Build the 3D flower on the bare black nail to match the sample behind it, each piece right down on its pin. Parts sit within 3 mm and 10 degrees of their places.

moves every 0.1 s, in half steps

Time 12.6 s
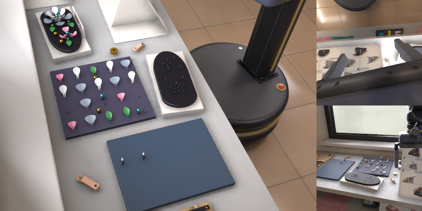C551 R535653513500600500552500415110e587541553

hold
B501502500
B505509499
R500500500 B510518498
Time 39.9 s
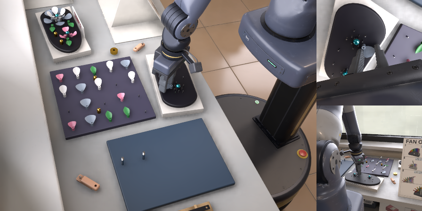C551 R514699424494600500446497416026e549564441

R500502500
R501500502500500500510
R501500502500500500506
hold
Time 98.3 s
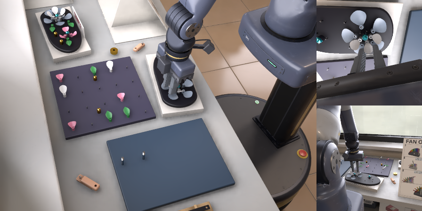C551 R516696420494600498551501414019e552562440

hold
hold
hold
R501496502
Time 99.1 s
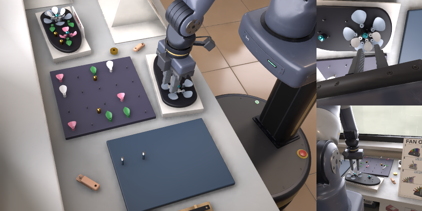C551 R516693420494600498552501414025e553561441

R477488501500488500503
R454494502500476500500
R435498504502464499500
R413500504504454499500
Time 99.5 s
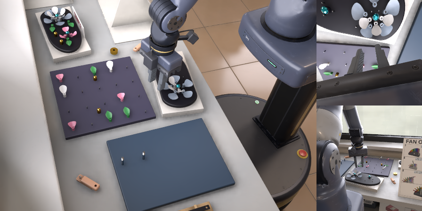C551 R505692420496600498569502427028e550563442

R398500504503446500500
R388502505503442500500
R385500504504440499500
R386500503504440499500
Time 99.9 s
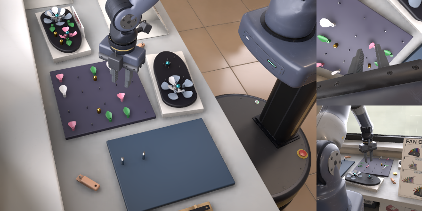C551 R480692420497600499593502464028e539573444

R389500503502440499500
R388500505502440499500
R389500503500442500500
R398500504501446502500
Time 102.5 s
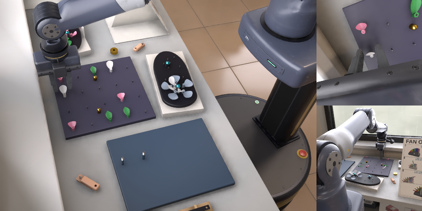C551 R441701421500600500594500533028e518616445

hold
hold
hold
hold
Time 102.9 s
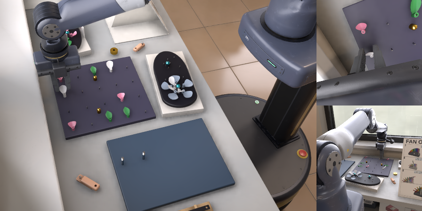C551 R441701421500600500594500533019e518616445

R503496500
R503492500
R503484500
R503466500
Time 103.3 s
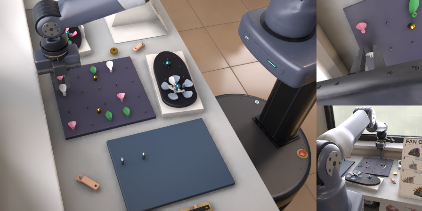C551 R442699421500600500594500533019e518614445

R506448500500502500500
R514446501500508500500
R527456501500518500500
R548476501499530498500
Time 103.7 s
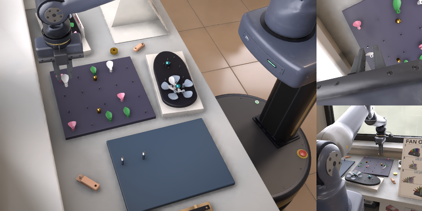C551 R446689421499600500597501523019e521604445

R571488502499544498500
R592494502500558497500
R608496502500570497500
R619498503500576497500
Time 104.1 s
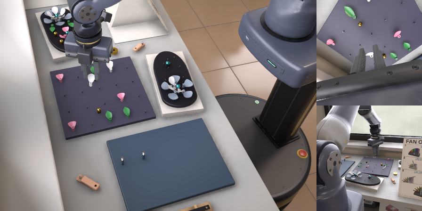C551 R466689422500600499597500477019e530585445

R623498505500578497500
R622498503502576496500
R620498504502576496500
R622498503502578496500
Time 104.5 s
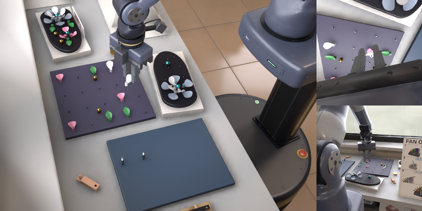C551 R492689422502600500569499427019e542569445

R622498503500578497500
R622498503503578497500
R616496503503576497500
R603498503500566497500
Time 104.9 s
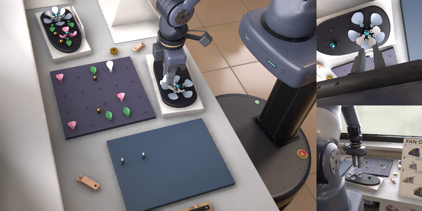C551 R518689423503600500518499402019e554559444

R586498505500556497500
R561500503500540497500
R540500500502526499500
R521504500502514499500
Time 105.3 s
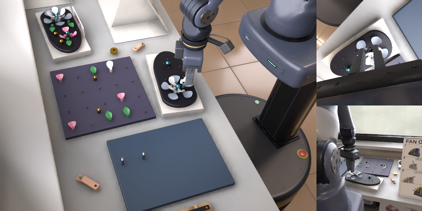C551 R530689423503600500492500400019e560556443

R508508501
R501510502499502498500
R498506501
hold
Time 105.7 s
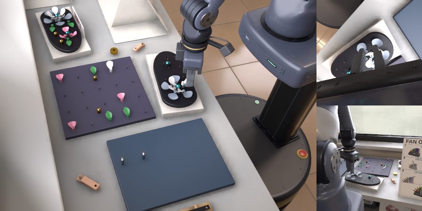C551 R530691423504600499490500401019e559556443

R501500502
hold
hold
R501502502501500502500
R501504502
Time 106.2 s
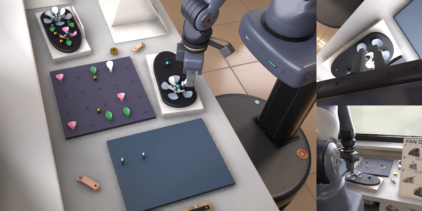C551 R530691423504600500490500401019e559557442

R501510502
R501514502
R501512502
R501510502
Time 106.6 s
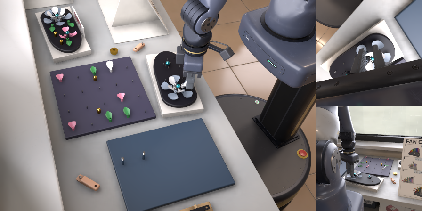C551 R530694423504600500490500401019e557558441

R501510502
R498508501
R500504500
hold
R501500502
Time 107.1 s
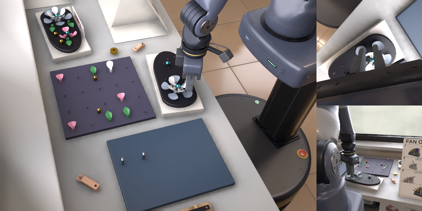C551 R530695423504600500490500401019e556559440

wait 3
R501500502
R501502502
R501504502
R501504502500500497500
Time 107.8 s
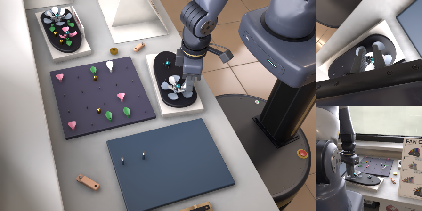C551 R530696423503600500490500401019e555560440

hold
R501502502500500500510
R501500502498500501506
R500500500500500500500
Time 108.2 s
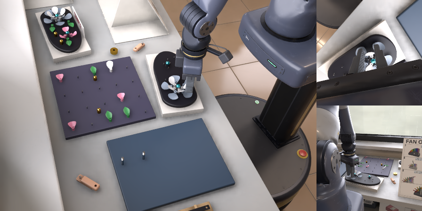C551 R531696423504600500490500401028e555560440

hold
hold
R501496502
R501492502
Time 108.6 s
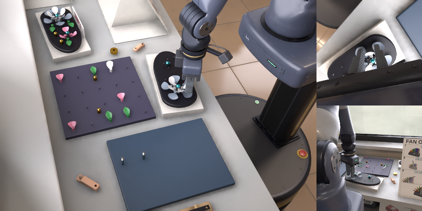C551 R530696423504600500490500401025e555560440

R500484503
R498480504500502500500
R487482509500508500500
R468488515500518500503
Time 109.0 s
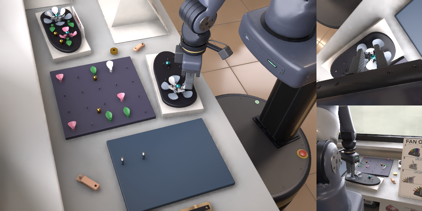C551 R529693424504600500487500401025e557558442

R440494525501534502500
R414500538503548503500
R397502546503556503500
R387500550503562503500
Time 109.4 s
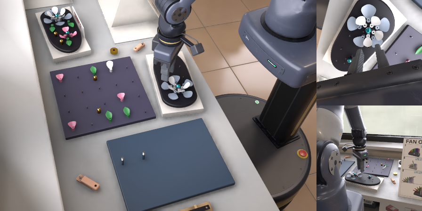C551 R512692431503600500456501410028e549562448

R386498551501564504500
R389500549501562504500
R387500550501562504500
R393500548500560503500
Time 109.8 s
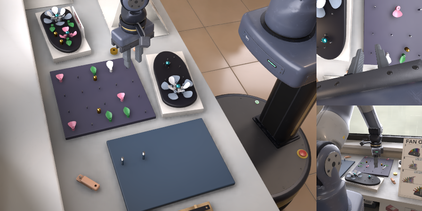C551 R487692441501600500419501441028e539569455

R413500540500550503500
R438504530501536502500
R465512517501520502500
R488520505500508503500
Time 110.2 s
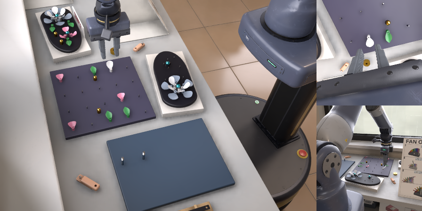C551 R472694448501600500406501466028e532577459

R498518501
R501512502
R501506502
hold
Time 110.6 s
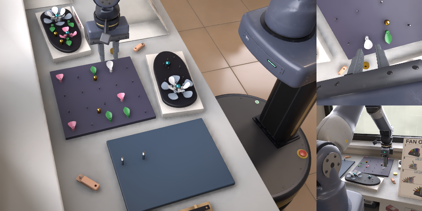C551 R472697448500600500406499467028e530579458

hold
R502500499
R502502499
R503508500
R501514502
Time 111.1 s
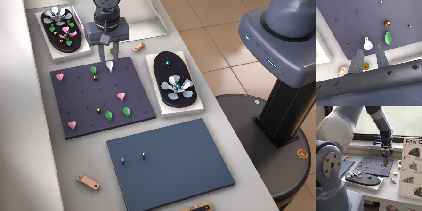C551 R472698448499600500406499467028e530579458

R501518502
R501516502
R503510500
R503504500500498500472
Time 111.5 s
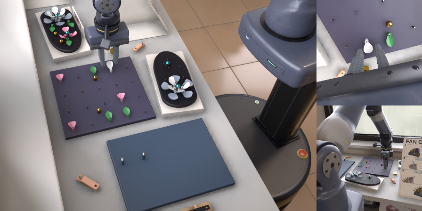C551 R472701448499600500406499467028e529581458

hold
hold
hold
hold
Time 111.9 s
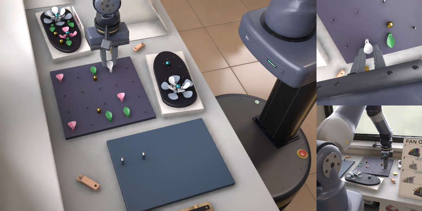C551 R472702448500600500406500466019e529582458

R500494500
R500484500
R503464500500502500500
R509448498500504500500
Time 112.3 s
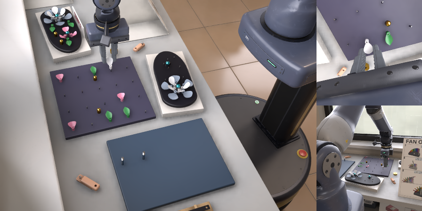C551 R472696448500600500406500467019e530579458

R530446492500512500500
R555456484502522499500
R584472472502532499500
R607486465503542500500
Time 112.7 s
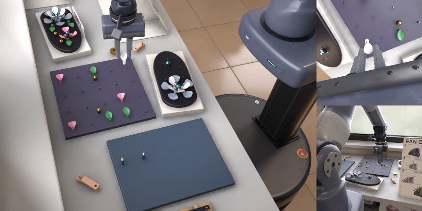C551 R486689443500600501401500486019e539569456

R619496463503546500500
R619498463503548497500
R620498462503548497500
R615498464502546499500
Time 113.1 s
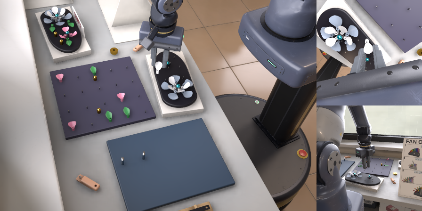C551 R512689435501600503402500522019e551560450

R599498470502540499500
R574500478502530499500
R544504486500518500500
R519508494500508500500
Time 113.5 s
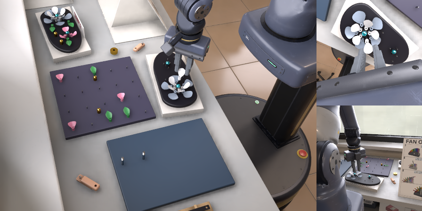C551 R526689431501600504408500540019e558556446

R506508500
R501506502
R500504500
hold
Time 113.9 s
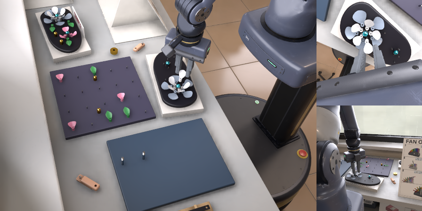C551 R526691431502600504408500540019e557557446

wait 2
R500500503
R501504502
R501510502499500498500
R501514502
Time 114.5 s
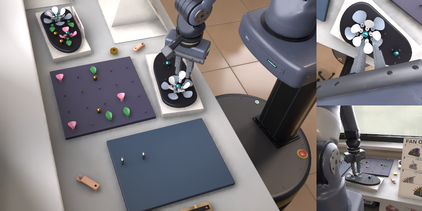C551 R526692431502600504408500540019e556557445

R501514502
R501512502
R501510502
R501506502
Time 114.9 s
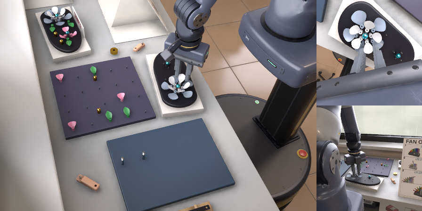C551 R526695431502600503408501540019e554559444

R501504502
hold
hold
hold
R501502502
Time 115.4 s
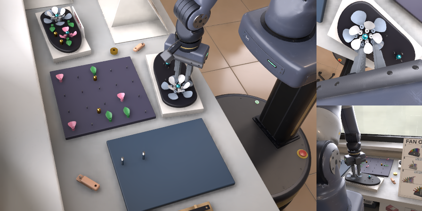C551 R526695431502600503408501540019e553560444

R501504502
R501504502
R501504502
hold
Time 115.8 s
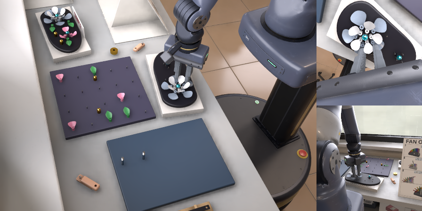C551 R526696431502600503408501540019e553560444

R501500502500498500510
R501500502500498500506
R500500500500500500500
hold
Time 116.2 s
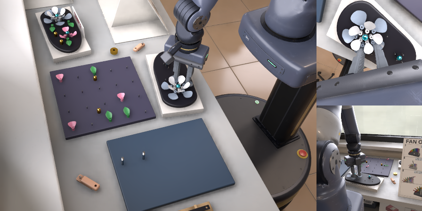C551 R526697431502600503408501540025e553560444

hold
R500496503
R500492503
R501484502
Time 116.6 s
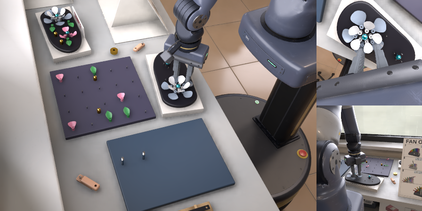C551 R526695431502600503408501540025e553560444

R499478498500498500500
R487482491500492500500
R470488481498482501500
R447496466497470500500
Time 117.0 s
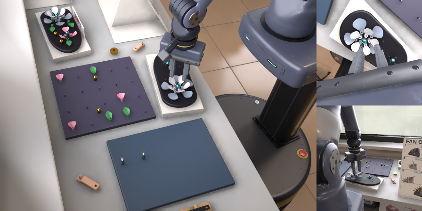C551 R521692428502600503405501530025e555559444

R427500452497458500500
R416500446497452500500
R412500444496448501500
R412500444496448501500
